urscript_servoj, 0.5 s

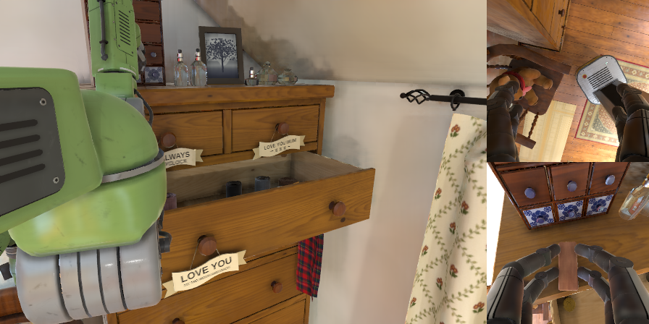R joints -31 72 61 24 51 -135 141, 618 137 1617, 65 40 -65, 52 -85 0, 17, tips 19 -17 146, 18 17 146, -18 20 147, -18 -20 147. L joints 3 -61 79 105 110 163 161, 336 211 1087, 10 -6 -99, -56 -83 -1, 126, tips 18 74 147, 18 -74 147, -18 -74 147, -18 74 147. Torso joints 841. Camera -129 -388 1608, 93 25 -28, 26 -96 1
servoj([-0.5452, 1.2563, 1.0611, 0.4204, 0.8880, -2.3618, 2.4534]) # right
rq_move(220) # right
set_thumb([0.019, -0.017, 0.146]) # right
set_index([0.018, 0.017, 0.146]) # right
set_middle([-0.018, 0.020, 0.147]) # right
set_ring([-0.018, -0.020, 0.147]) # right
servoj([0.0555, -1.0584, 1.3857, 1.8384, 1.9137, 2.8521, 2.8019]) # left
rq_move(0) # left
set_thumb([0.018, 0.074, 0.147]) # left
set_index([0.018, -0.074, 0.147]) # left
set_middle([-0.018, -0.074, 0.147]) # left
set_ring([-0.018, 0.074, 0.147]) # left
set_torso([0.841])

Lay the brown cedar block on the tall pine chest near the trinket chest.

servoj([-0.5455, 1.2361, 1.0816, 0.4141, 0.8680, -2.3348, 2.4325]) # right
rq_move(219) # right
set_thumb([0.019, -0.017, 0.147]) # right
set_middle([-0.018, 0.006, 0.142]) # right
set_ring([-0.018, -0.006, 0.142]) # right
servoj([0.0588, -1.0576, 1.3870, 1.8352, 1.9152, 2.8524, 2.7992]) # left
